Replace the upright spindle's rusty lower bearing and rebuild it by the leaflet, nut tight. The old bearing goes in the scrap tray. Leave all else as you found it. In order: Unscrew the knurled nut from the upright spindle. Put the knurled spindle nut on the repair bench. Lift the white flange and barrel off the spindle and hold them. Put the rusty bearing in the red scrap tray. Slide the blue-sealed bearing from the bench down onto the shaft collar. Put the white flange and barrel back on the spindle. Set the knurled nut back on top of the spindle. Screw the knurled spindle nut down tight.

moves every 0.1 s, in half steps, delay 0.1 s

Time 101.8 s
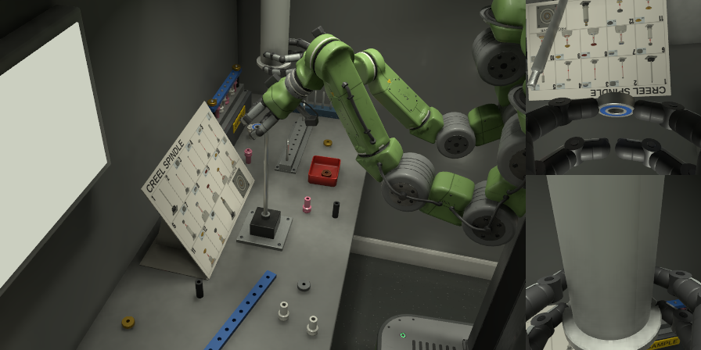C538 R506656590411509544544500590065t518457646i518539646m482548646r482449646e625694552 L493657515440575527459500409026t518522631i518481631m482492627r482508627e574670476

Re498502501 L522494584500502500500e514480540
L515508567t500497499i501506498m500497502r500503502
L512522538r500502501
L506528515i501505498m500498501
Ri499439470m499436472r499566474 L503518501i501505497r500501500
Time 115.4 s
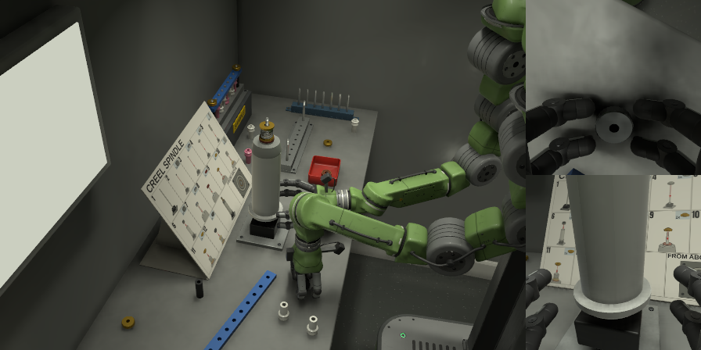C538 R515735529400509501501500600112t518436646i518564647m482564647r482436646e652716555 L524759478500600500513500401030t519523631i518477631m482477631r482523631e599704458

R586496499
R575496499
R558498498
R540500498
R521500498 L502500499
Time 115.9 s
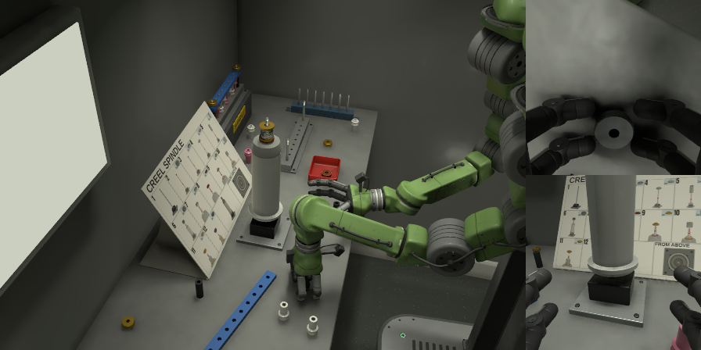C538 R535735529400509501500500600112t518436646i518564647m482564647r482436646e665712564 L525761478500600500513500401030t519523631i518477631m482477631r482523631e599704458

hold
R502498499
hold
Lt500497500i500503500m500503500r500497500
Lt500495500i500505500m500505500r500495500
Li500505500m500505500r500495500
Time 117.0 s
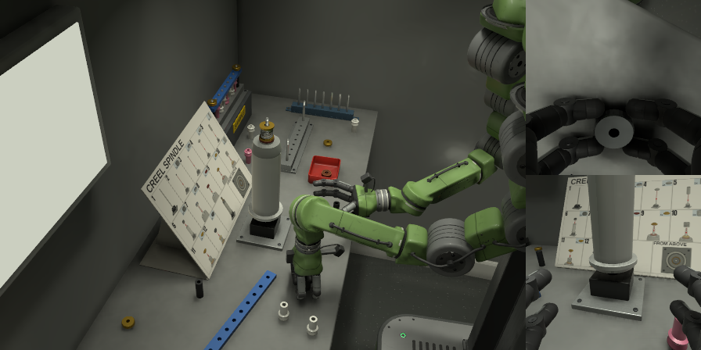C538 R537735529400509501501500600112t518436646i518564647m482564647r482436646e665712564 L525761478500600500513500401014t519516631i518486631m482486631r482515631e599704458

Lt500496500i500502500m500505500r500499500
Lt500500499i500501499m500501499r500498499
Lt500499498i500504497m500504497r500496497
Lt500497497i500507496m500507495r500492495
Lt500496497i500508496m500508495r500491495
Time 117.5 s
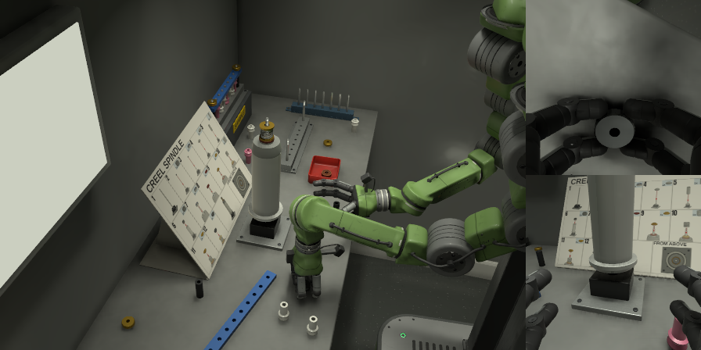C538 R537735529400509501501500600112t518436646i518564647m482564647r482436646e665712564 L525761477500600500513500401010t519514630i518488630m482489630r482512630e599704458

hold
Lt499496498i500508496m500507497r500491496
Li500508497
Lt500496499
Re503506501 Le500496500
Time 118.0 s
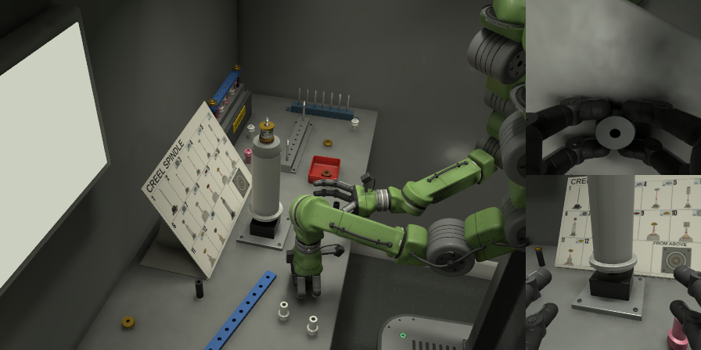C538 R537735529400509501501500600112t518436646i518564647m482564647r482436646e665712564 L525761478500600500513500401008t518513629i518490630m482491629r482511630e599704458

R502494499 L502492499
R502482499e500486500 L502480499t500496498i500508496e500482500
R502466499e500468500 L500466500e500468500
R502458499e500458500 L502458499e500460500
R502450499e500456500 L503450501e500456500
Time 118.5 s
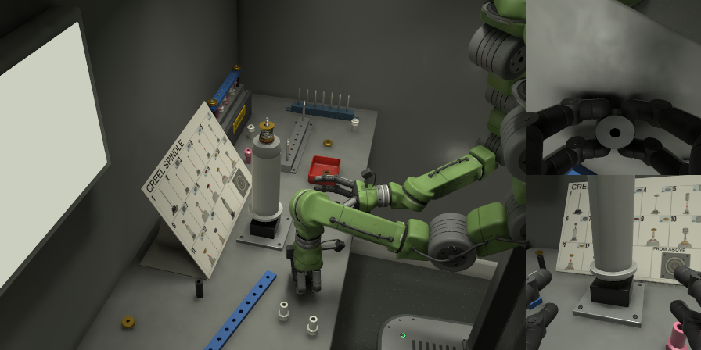C538 R537729528400509501501500600112t518436646i518564647m482564647r482436646e665707564 L525754477500600500513500401007t519513630i518490630m482491629r482511630e599698458

R502444499e503454501 L502444499e498452501
R503452501e502456499 L502450499e500454500
R503454501e500456500 L502452499e500456500
R502456499e500456500 L502456499e500456500
R502456499e500456500 L502456499e500456500
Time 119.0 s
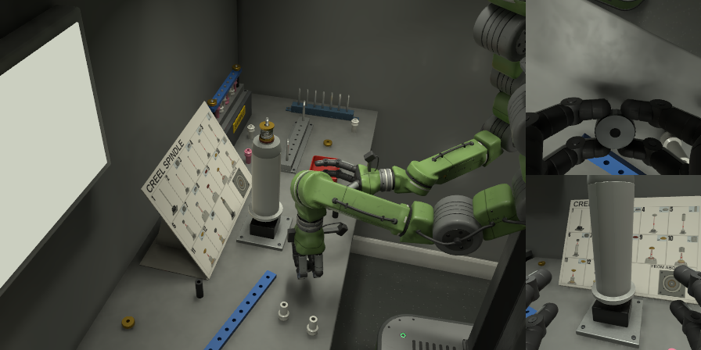C538 R537715529400509501501500600112t518436646i518564647m482564647r482436646e665695564 L525741478500600500513500401007t519513630i518490630m482491629r482511630e599686458

R502458499e500456500 L502458499e500456500
R502456499e500456500 L502454499e500456500
R502452499e500454500 L502452499e500456500
R502454499e500454500 L503454501e500456500
R502456499e500456500 L503454501e500454500
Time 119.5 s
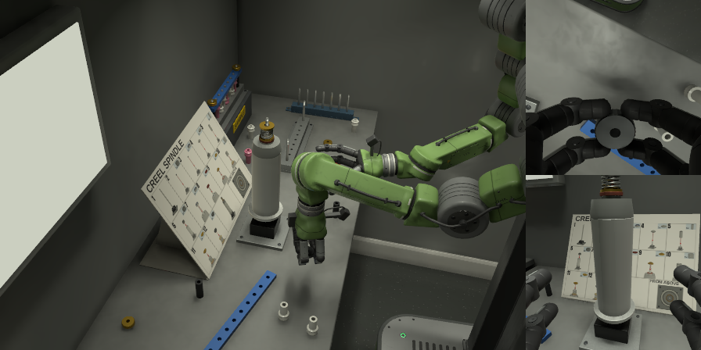C538 R537703529400509501501500600112t518436646i518564647m482564647r482436646e665683564 L525729478500600500513500401007t519513630i518490630m482491629r482511630e599673458

R502456499e500458500 L502456499e500456500
R502458499e500458500 L502458499e500458500
R504464500e500458500 L502464499e500460500
R502472499e500464500 L502474499e500466500
R502486499e499482498 L502486499
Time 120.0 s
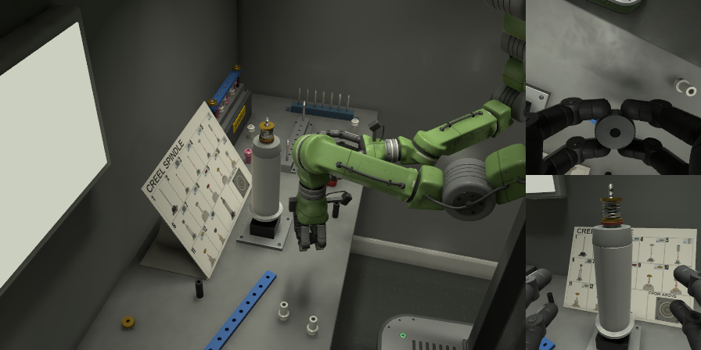C538 R537693529400509501501500600112t518436646i518564647m482564647r482436646e665672564 L525719478500600500513500401007t519513630i518490630m482491629r482511630e599662458

hold
hold
hold
hold
L501478502500492500500
L500456506500482500500
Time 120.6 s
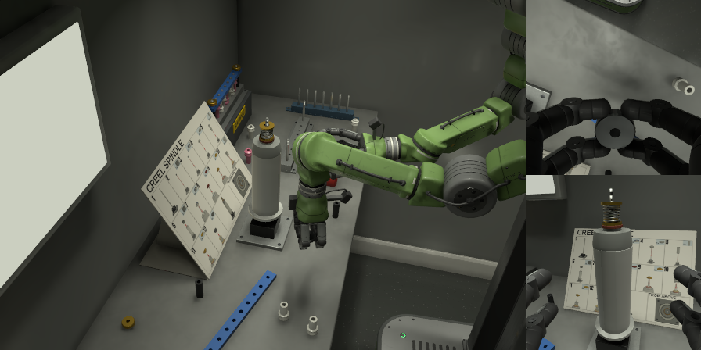C538 R537693529400509501501500600112t518436646i518564647m482564647r482436646e665671564 L525718478500600500514500401007t519513630i518490630m482491629r482511630e599662458

L498432510500472500500
L498416510500464500500
L496402512500458500500i500509495m500506498r500492497
L495398515500456500500
Re500502500 L494394516500454500500t500495497m500507497r500491496e476432510
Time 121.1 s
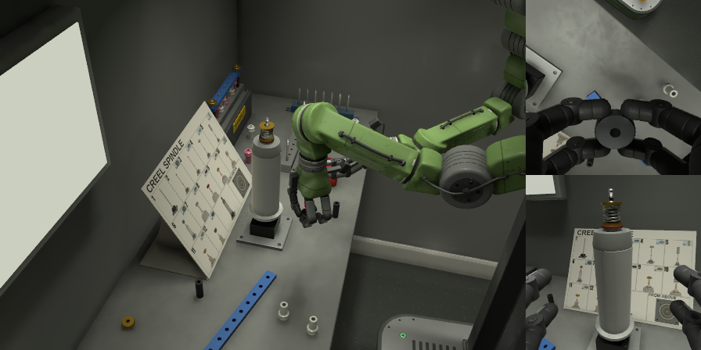C538 R537693528400509501501500600112t518436646i518564647m482564647r482436646e665671564 L523698480499600500544501410007t519513630i518490630m482491630r482512630e595654460

Re500504500 L494392516499454498500e478416509
Re500504500 L492394518499452498500e477416512
L489398526500450500500
L481412547500448500500
L469432567502444499500
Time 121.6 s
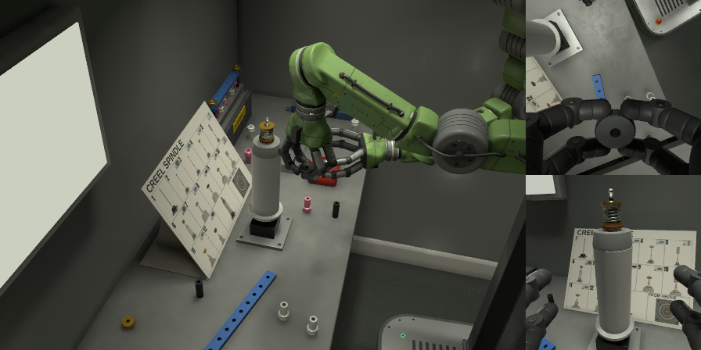C538 R537693528400509501501500600112t518436646i518564647m482564647r482436646e665672564 L520670486500600500579500439007t519513630i518490630m482491630r482511631e587633464

L461456583502446499500
L458478591500450500500
L457492594501452502500e443482556
L457498594501456502500e449478556
Re500500500 L459498590501458502500e448484556
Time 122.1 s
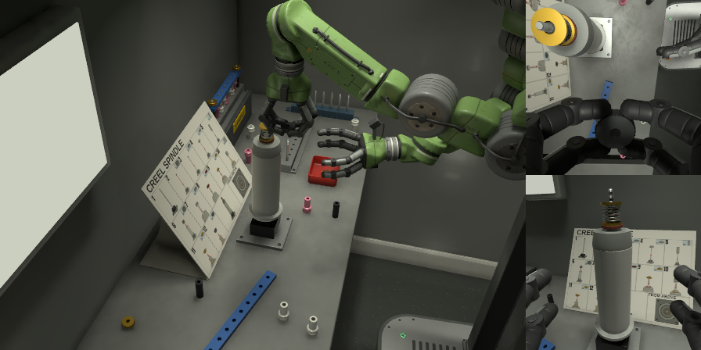C538 R536693529400509501501500600112t518436646i518564647m482564647r482436646e665672565 L509662510501600499599499483007t519513630i518490630m482491630r482511631e572624478

Re499498498 L463498583502462504500e450494553
L470504562503470503500e465500541
Re499498498 L480512545503478503500e473508529
L488520524503488503500
L495524509502496504500
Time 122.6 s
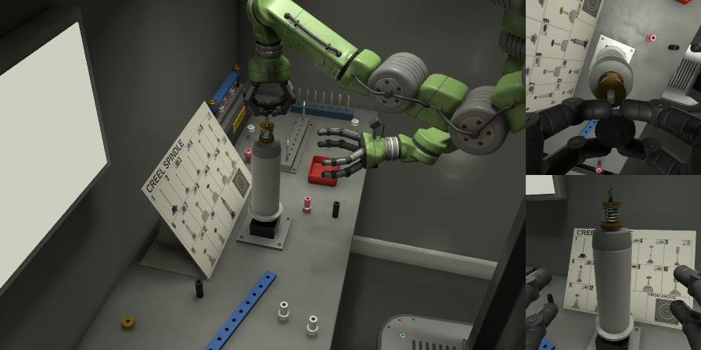C538 R537693529400509501501500600112t518436646i518564647m482564647r482436646e665671565 L500663528501600499599499512005t519512629i518491629m482492630r482511631e563623489

L502518499
hold
hold
hold
L501500497
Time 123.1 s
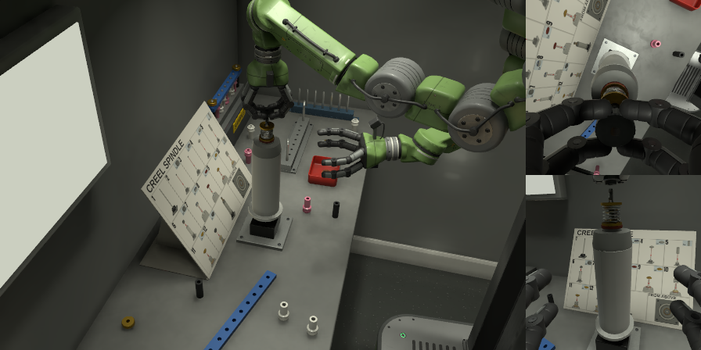C538 R537693529400509501501500600112t518436646i518564647m482564647r482436646e665672565 L500666528500600500599500513005t519512629i518491629m482492630r482511631e563625489

hold
Lt500496499r500490495
L503498497
hold
hold
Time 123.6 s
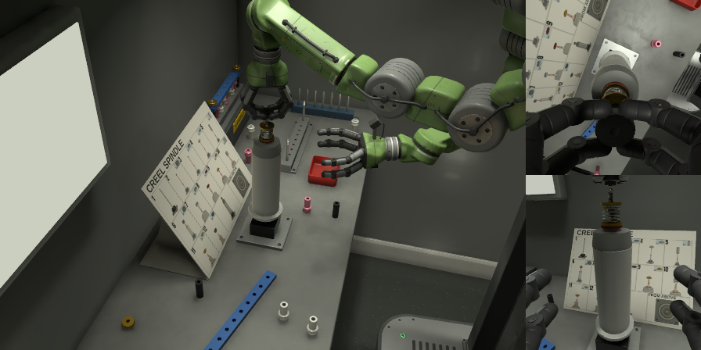C538 R537693529400509501501500600112t518436646i518564647m482564647r482436646e665672565 L500667528500600500599500512005t519512630i518491629m482492630r482511631e563625489

L501502497
L501506497
L504506498
L504504498
L504504498
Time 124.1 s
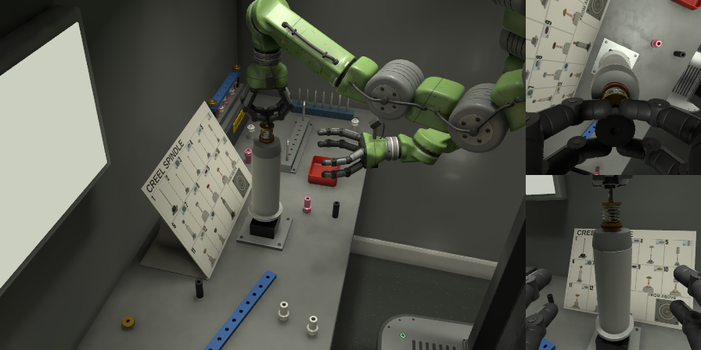C538 R537693529400509501501500600112t518436646i518564647m482564647r482436646e665672565 L500668528500600500599500512005t519512630i518491629m482492630r482511631e563627489

L501504497
hold
hold
hold
hold
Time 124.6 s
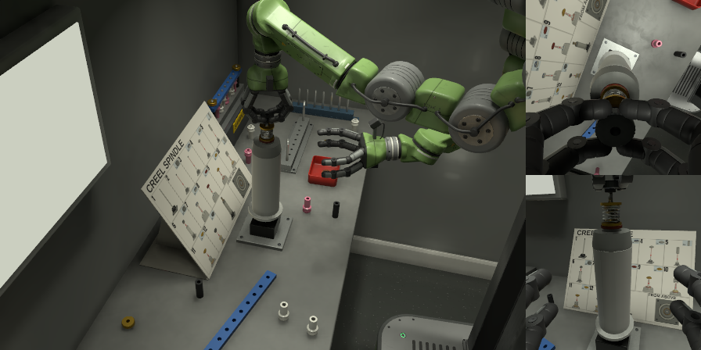C538 R537693529400509501501500600112t518436646i518564647m482564647r482436646e665672564 L500669528500600500599500512005t519512630i518491629m482492630r482511631e563627488

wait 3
L501502497
L501508497
L503512497
L503512497
L501506497
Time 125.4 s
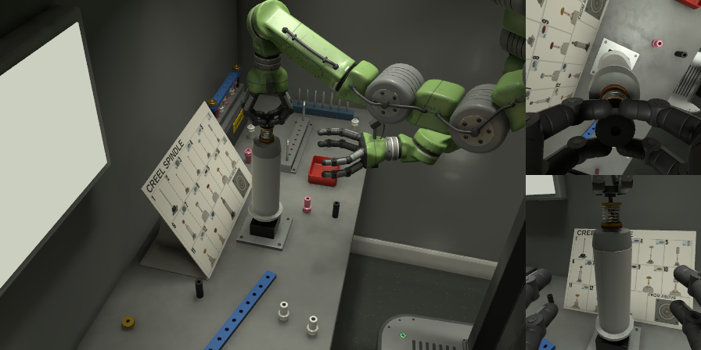C538 R537693529400509501501500600112t518436646i518564647m482564647r482436646e665672565 L500671528500600500599500513005t519512630i518491630m482492630r482510630e563629488

hold
hold
L501502497500502500500
L501502497500512500500
L501502497500548500500
L500502496500588500500
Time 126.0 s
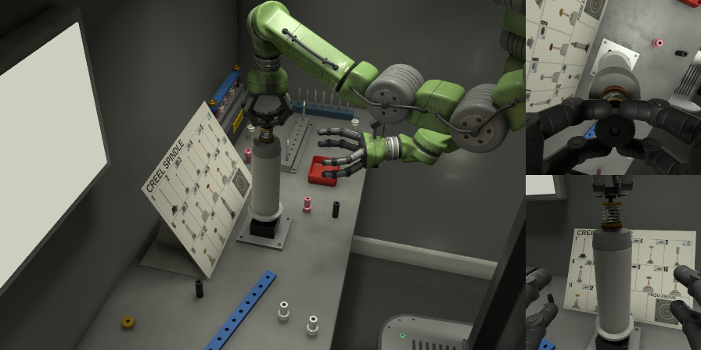C538 R537693529400509501501500600112t518436646i518564647m482564647r482436646e665672564 L500671528499600500600501504005t519512630i518491630m482492630r482510630e563628488

L500502496500606500500
L502502495500610500500
Re500502500 L502502495500612500500e503476497
L500502496499612498500
L502502495500612500500
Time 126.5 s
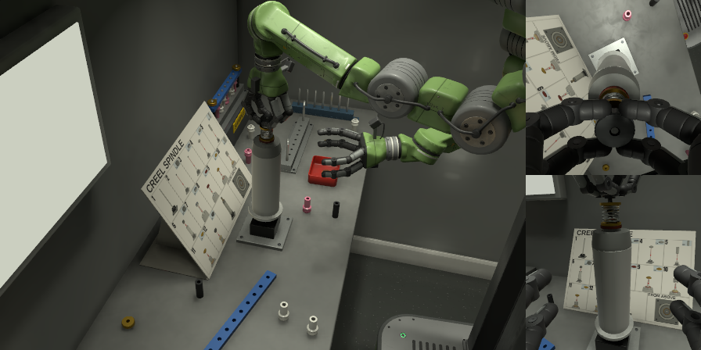C538 R537693529400509501501500600112t518436646i518564647m482564647r482436646e665672564 L500671529500600500559500419005t519511630i518490630m482492630r482510630e564623488

L500502494500612500500
L500502494500612500500
R501500497 L500502494500612500500e499492498
L500502494500612500500e499500498
L500502494500612500500e497502499
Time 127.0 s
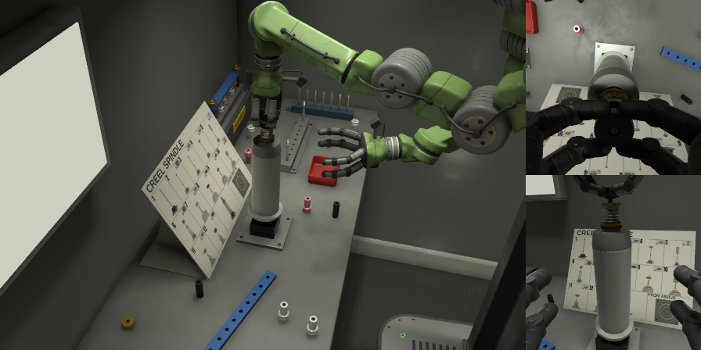C538 R537693529400509501501500600112t518436646i518564647m482564647r482436646e665672564 L500671529500600500461500408005t519511630i518490630m482491630r482510630e565620487

L500502494500612500500e497502499
L500502494500612500500e497502499
L500502494500612500500e497504499
L498502494500612500500
L498502494500612500500e497502499
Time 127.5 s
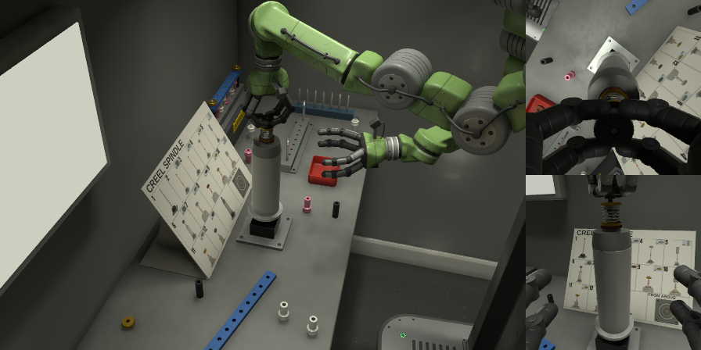C538 R537693529400509501501500600112t518436646i518564647m482564647r482436646e665672564 L500671529500600500401500486005t519511630i518490630m482491630r482510630e565620487

Re499494498 L498502494500612500500
L498502494500612500500e497500499
L498502494500612500500e497508499
L498502494500612500500
Re500498500 L498502494500612500500e497502499
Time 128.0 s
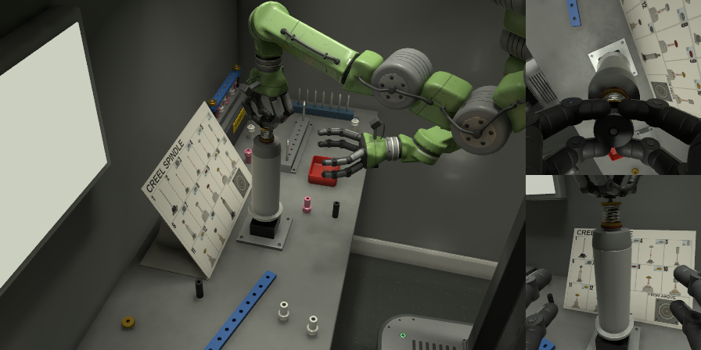C538 R537693529400509501501500600112t518436646i518564647m482564647r482436646e665672564 L500671528500600500438500578005t519511629i518490630m482491630r482510630e565620487

L498500494500610500500
L498500494500612500500e497500499
Re500498500 L498500496500612500500e498506501
L498500496500612500500
L498502496500612500500e497498499
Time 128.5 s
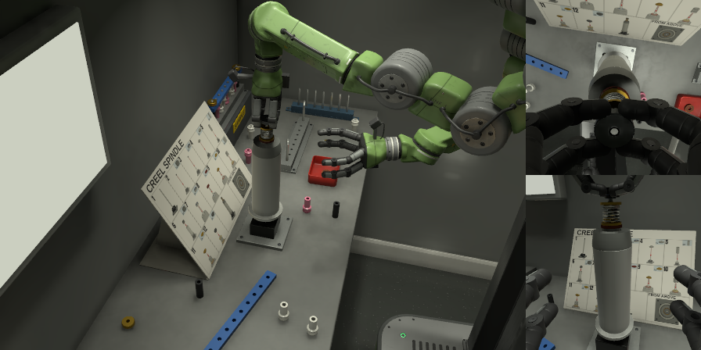C538 R537693529400509501501500600112t518436646i518564647m482564647r482436646e665672564 L500671528500600500535500594005t519511630i518490630m482491630r482510630e565620487

L498500496500604500500
L498500496500566500500
hold
hold
hold
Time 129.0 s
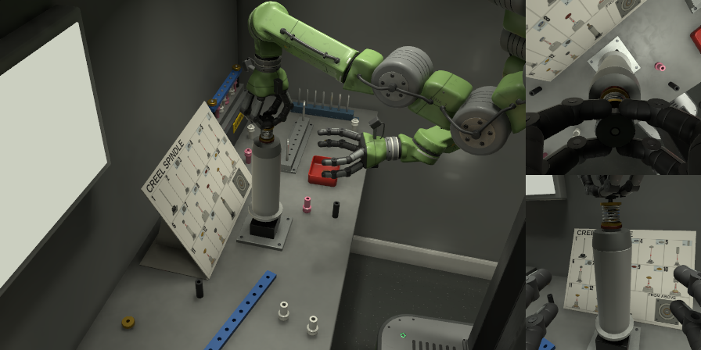C538 R537693529400509501501500600112t518436646i518564647m482564647r482436646e665672564 L500672528500600500582500558005t519511630i518491630m482492630r482510630e565619487

L501500497t500497498i500506497r500492496
L501500497500496500500t500501499i500500499m500499499r500499498
L502500499500494500500t500506501i500493501m500492501r500506500
L504498498500488500500t499507501i500491501m500489501r500508500
L504498498502452499500t499507501i500490501m500489501r500508500
L502498499502412499500t499505501i500492501r500507501
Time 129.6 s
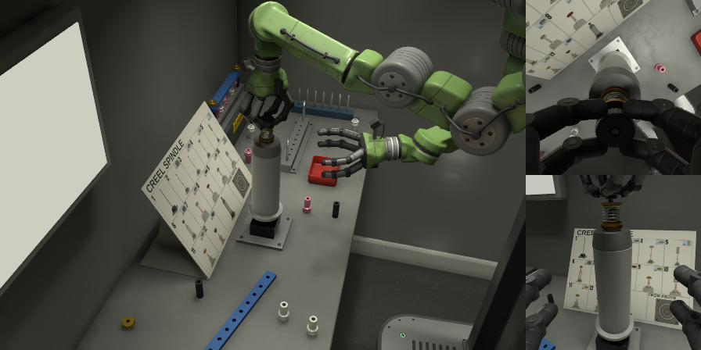C538 R537693529400509501501500600112t518436646i518564647m482564647r482436646e665672564 L500671528500600500576500565017t519517631i518484630m482484630r482516630e565620487

L504498498500394500500t500502500i500497500m500498500r500503500
L504498498500390500500t500499500i500501500r500500501
L504498498500390500500i500502500m500501500r500499500
L501498497500390500500t500499500
L501498497500392500500
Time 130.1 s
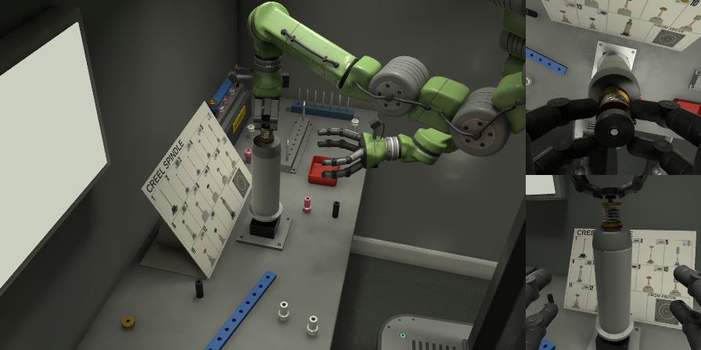C538 R537693529400509501501500600112t518436646i518564647m482564647r482436646e665672565 L500671528500600500486500599022t518519631i518481631m482480630r482520631e564625488

L501500497500392500500
L502500499500390500500
L504498498500390500500
L504498498500390500500
L502498499500392500500
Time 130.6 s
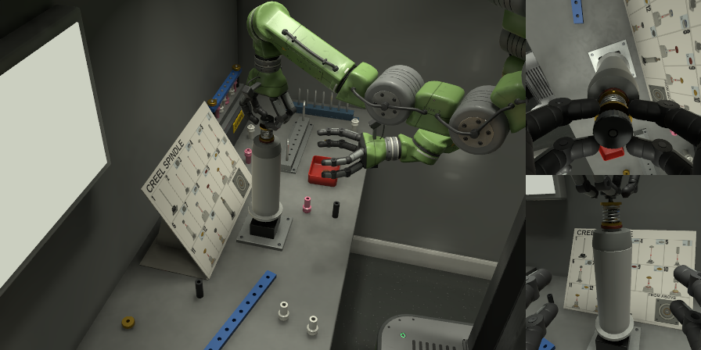C538 R537693529400509501501500600112t518436646i518564647m482564647r482436646e665672565 L500671528500600500408500540022t518519631i518481631m482481630r482520631e563631488

L502498499500392500500
L503500497500390500500e496504502
L503500497500390500500
L501498497500390500500e496498502
L502498499502390499500e496494502
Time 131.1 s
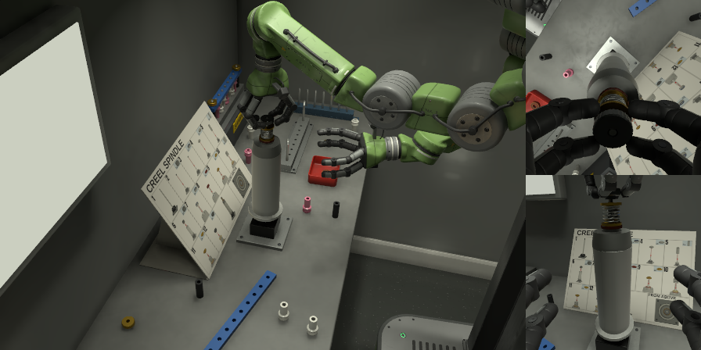C538 R537693529400509501501500600112t518436646i518564647m482564647r482436646e665671565 L500672528500600500418500442022t518519631i518481631m482481630r482520631e563632489

L504498498502390499500
Re499502498 L503500497500390500500e498500501
L501498497500390500500
Re499504498 L504498498500390500500e500496500
L502498499500390500500
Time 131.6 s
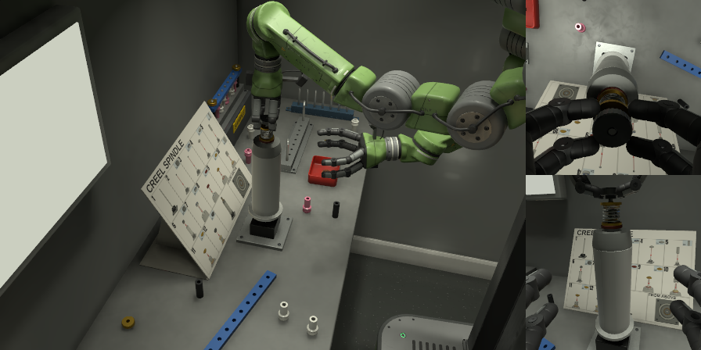C538 R537693529400509501501500600112t518436646i518564647m482564647r482436646e665671565 L500671528500600500508500400022t518519631i518481631m482481630r482520631e563632489

Re499504498 L503500497500390500500e498498501
L501496497500390500500
L503498497500390500500e497500499
L502498499501390502500e498498501
L504500498500390500500
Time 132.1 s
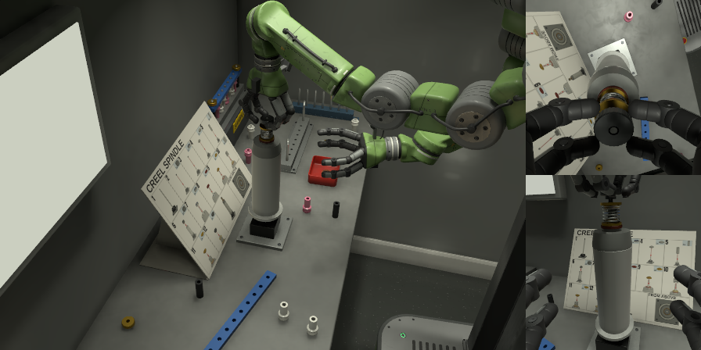C538 R537693529400509501501500600112t518436646i518564647m482564647r482436646e665671564 L500671528500600500589500455022t518519631i518481631m482481630r482520631e562632489

L503500497500398500500
L501498497501436502500
hold
hold
L503498497500500500500
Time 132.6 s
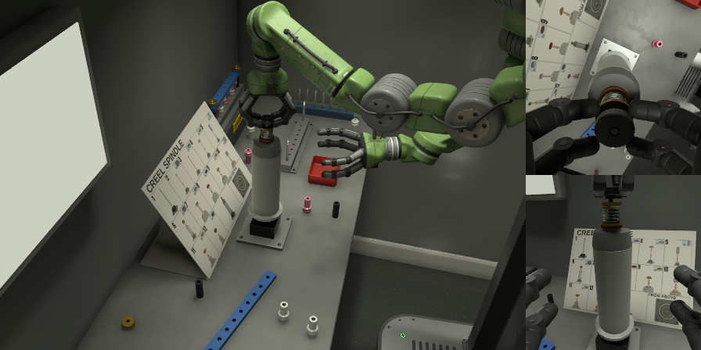C538 R537693529400509501501500600112t518436646i518564647m482564647r482436646e665671564 L500672528500600500599500513022t518519631i518481631m482481630r482520631e562634489

Lt500498500i500503500m500503500r500497500
L504498498500502500500t500496500i500505500m500505500r500495500
L502498499500506500500t500496500i500505500r500495500
L502498499500506500500t500496500i500505500m500505500r500495500
L503498497500512500500t500499500i500505500m500505500r500495500
L503500497500548500500t500502500i500505500m500505500r500499500
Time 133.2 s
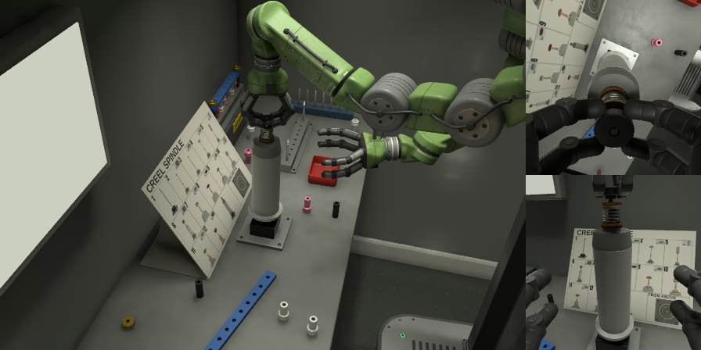C538 R537693529400509501501500600112t518436646i518564647m482564647r482436646e665671565 L500671528500600500600500507012t518515631i518487631m482486631r482514631e562634489

L503500497500588500500t500500499i500503498m500502499r500498498
L503500497500606500500t500497498i500505496m500504497r500495497
Re499502498 L504500498502610499500t500494497i500508495m500505496r500492495e505478496
L504498498500610500500i500508495
L503496497500610500500r500494497
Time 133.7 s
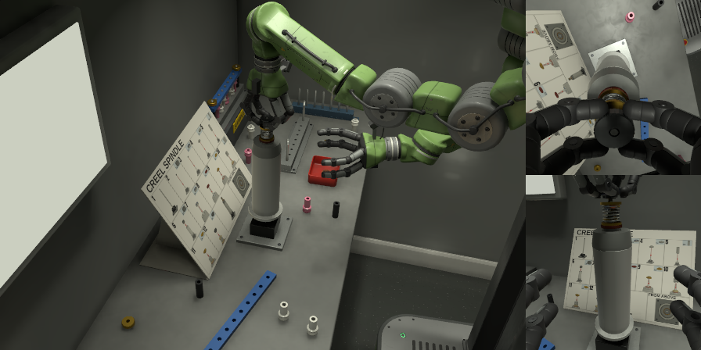C538 R537693529400509501501500600112t518436646i518564647m482564647r482436646e665671565 L500672528500600500565500424010t518514630i518488630m482489629r482511629e563630488

L503496497500610500500
L503496497500610500500t500497498
L503496497501610502500
L503496497501608502500
L503496497500610500500
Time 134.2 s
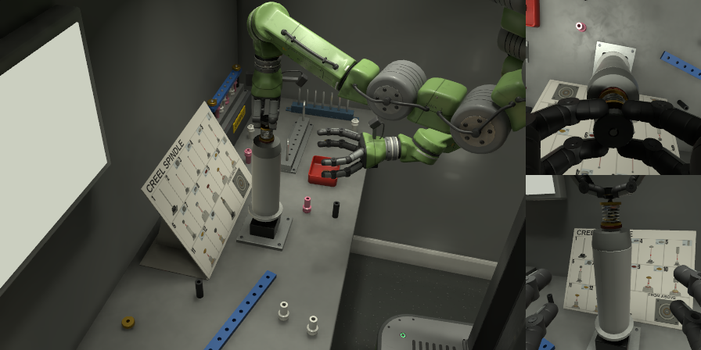C538 R537693529400509501501500600112t518436646i518564647m482564647r482436646e665671565 L500672529500600500469500405010t518514630i518488630m482489629r482511629e564626488

L503496497500610500500
Re499502498 L503496497500610500500e501472497
L502496495500608500500
L502496495500608500500e499490498
L502496495501610502500e497504499
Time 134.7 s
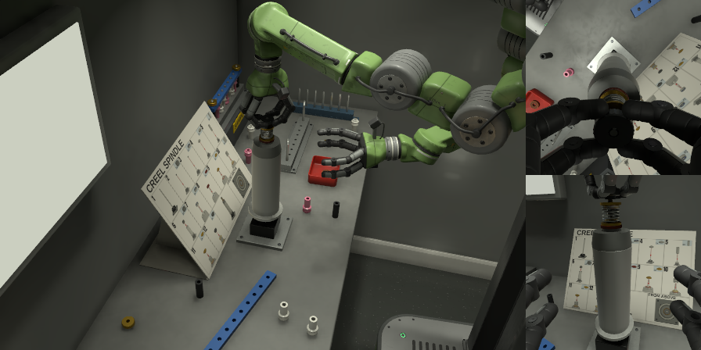C538 R537693529400509501501500600112t518436646i518564647m482564647r482436646e665672565 L500672529500600500403500477010t518514630i518488630m482489629r482511629e565620487

L502496495501610502500
L500496496500610500500e498496501
L500496496500610500500e496502502
L500494496500610500500
Re497492497 L500496496500610500500e497500499
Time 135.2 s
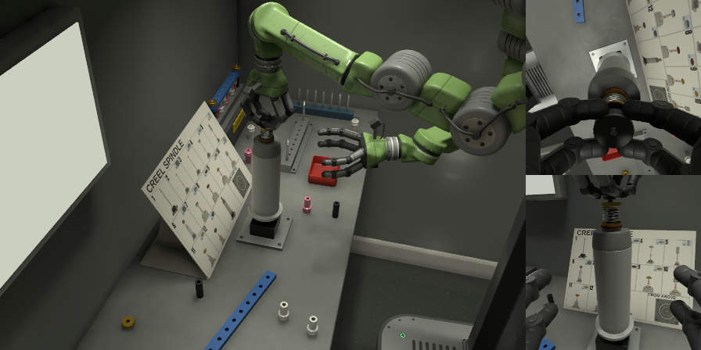C538 R537693529400509501501500600112t518436646i518564647m482564647r482436646e665672565 L501672529500600500431500572010t518514630i518488630m482489629r482511629e565620487

L500496496502610499500
L500496496502610499500e497502499
L501494497501608502500
L501494497501610502500e498498501
L501496497500610500500e496500502
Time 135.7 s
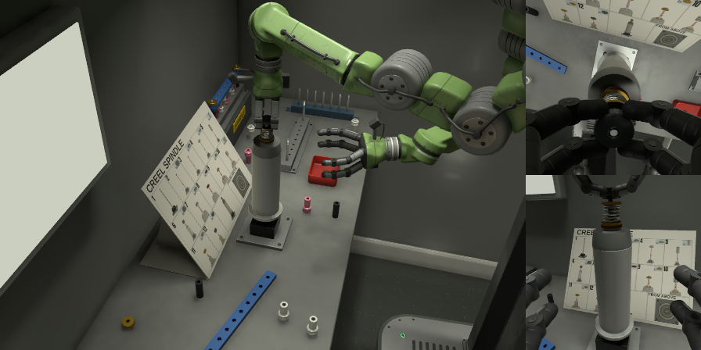C538 R537693529400509501501500600112t518436646i518564647m482564647r482436646e665672565 L500672528500600500526500597010t518514630i518488630m482489629r482511629e565620487

Re497496499 L501496497500610500500
L501494497500602500500e498492501
L501496497500564500500
L501496497502524499500
Lm500502499r500497498
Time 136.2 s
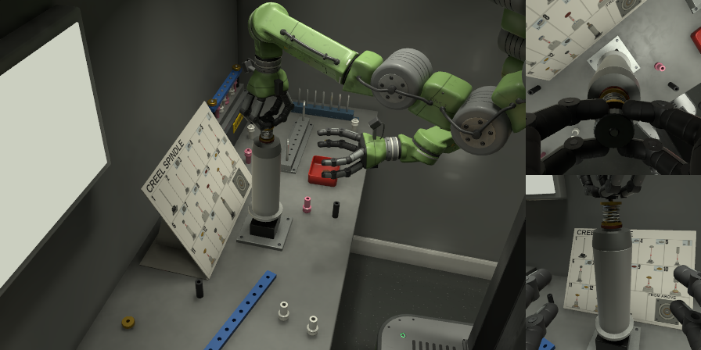C538 R537693529400509501501500600112t518436646i518564647m482564647r482436646e665672565 L500672528500600500582500557010t518514630i518488630m482489629r482511630e565620487

Lt500498499i500505497m500501500r500498499
Li500504498
L502496499500498500500t500499500i500502500m500501500r500499500
L504496498500496500500t500500499i500499500m500500499r500499500
L504496498500494500500t500501499m500499499r500501499
L502498499500486500500t500502499i500498499m500498499r500502499
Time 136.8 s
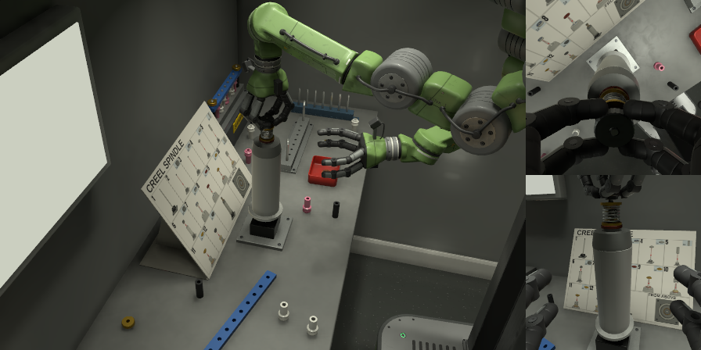C538 R537693529400509501501500600112t518436646i518564647m482564647r482436646e665672565 L500672528500600500581500559013t518516630i518487631m482488630r482512630e565620487

L502498499500450500500t500502499i500498499m500497499r500503499
L504498498500412500500t500504500i500495500m500496500r500504500
L503500497500394500500t500503500m500496500r500504500
L502500499500392500500t500501500i500497500m500498500
L501500497500390500500t500500501i500498500m500498501
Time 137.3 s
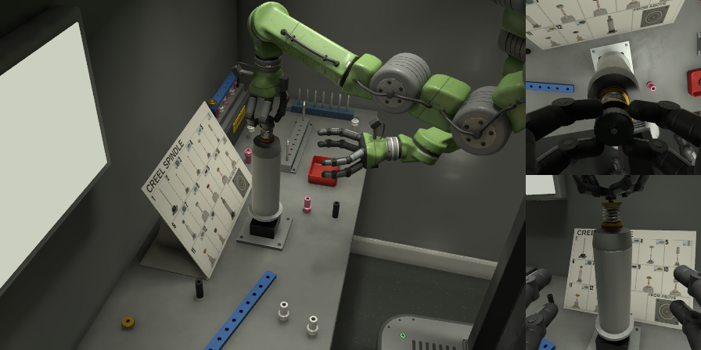C538 R537693529400509501501500600112t518436646i518564647m482564647r482436646e665672565 L500672528500600500528500596021t518520630i518482630m482484629r482517630e564624488

L504498498500390500500m500498501r500501501
L503498497500390500500r500501501
L503498497500390500500
L503500497500390500500
L502500499499390498500
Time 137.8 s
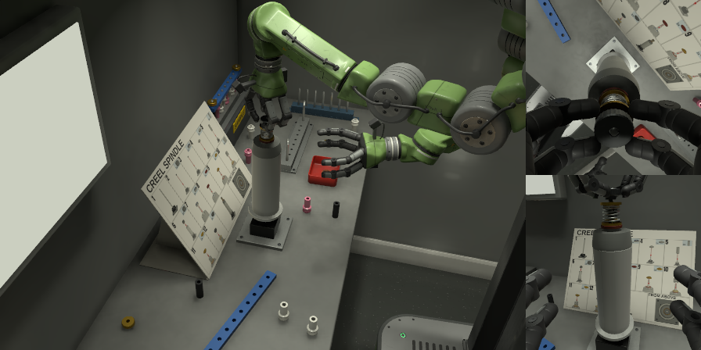C538 R537693529400509501501500600112t518436646i518564647m482564647r482436646e665672565 L500672528500600500432499573022t518520631i518481630m482482630r482519631e564629488

L502500499499390498500
L502498499500390500500
L504498498500392500500
L504498498500392500500e496506502
L501498497500390500500e496500502
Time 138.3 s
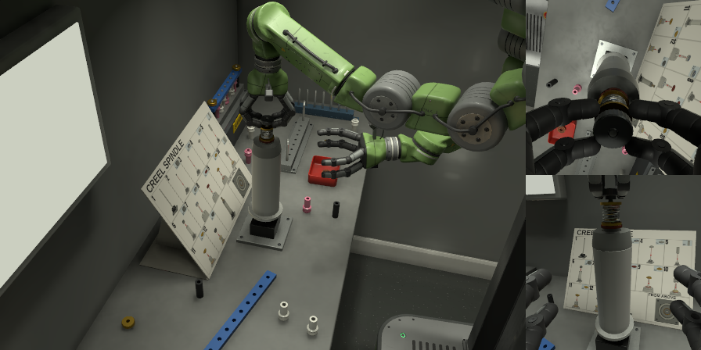C538 R537693529400509501501500600112t518436646i518564647m482564647r482436646e665672565 L500672528500600500402500479022t518520631i518481630m482482630r482519631e563633489

L501498497500390500500e498496501
L503498497500390500500e498496501
L504498498500390500500
Re499502498 L502498499500390500500e498500501
L501498497500390500500e498496501
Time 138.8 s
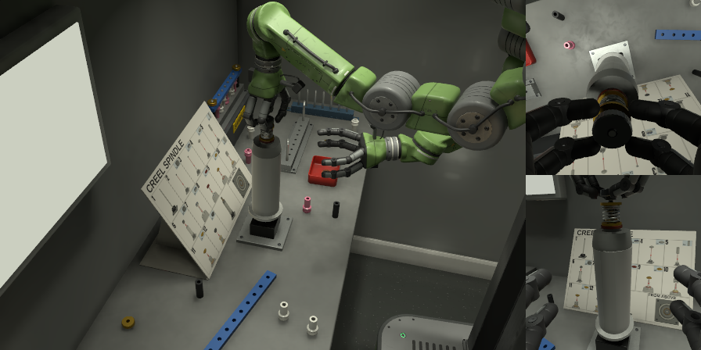C538 R537693529400509501501500600112t518436646i518564647m482564647r482436646e665672565 L500672528500600500467500406022t518520631i518481630m482482630r482519631e562633489

L503500497500390500500e497498499
L504498498500390500500e498500501
L502498499500390500500e498500501
L501498497500390500500e497500499
L503498497500390500500e499502498
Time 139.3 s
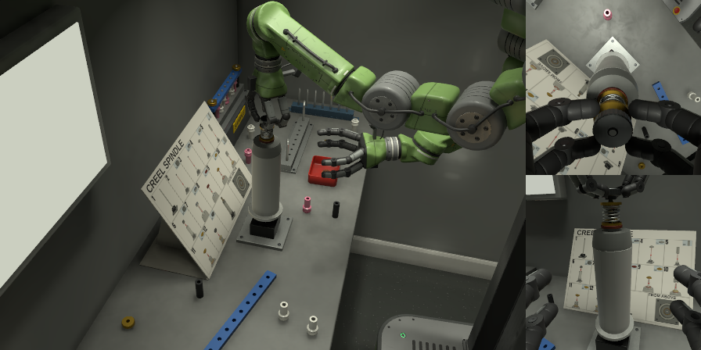C538 R537693529400509501501500600112t518436646i518564647m482564647r482436646e665672565 L500672528500600500564500423022t518520631i518481630m482482630r482519631e562633489

L503498497501390502500e499500498
L501500497501392502500
L502498499500398500500
L504498498500434500500
hold
